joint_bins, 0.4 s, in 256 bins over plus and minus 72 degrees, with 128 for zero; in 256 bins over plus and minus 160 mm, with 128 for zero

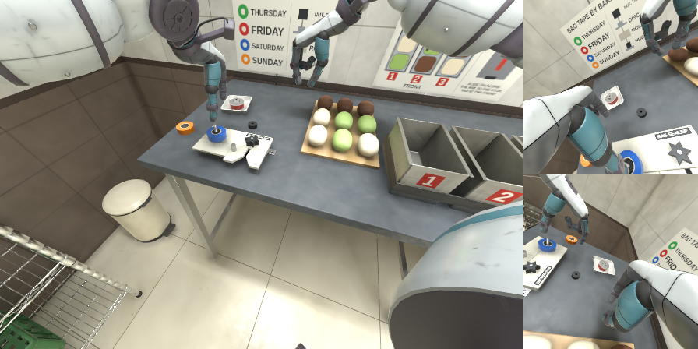R joints -13 94 64 107 97 -67 1, 670 -506 1002, -1 0 -100, 94 35 -1, 7, tips 21 39 153, 24 78 155, 9 54 93. L joints 139 13 -91 95 75 -64 50, 734 -239 978, -1 0 -100, -78 62 0, 70, tips 21 6 153, 21 -113 155, 8 -55 93. Torso joints 280. Base. Camera 243 -46 1229, 56 -39 -73, -57 -82 0

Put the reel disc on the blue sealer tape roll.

128 128 128 128 128 127 128 16 128 128 128 128 128 128 128 128 128 128 111 127 97 131 130 122 98 128 118 128 130 139 117 128 128 128 126 128 128 128
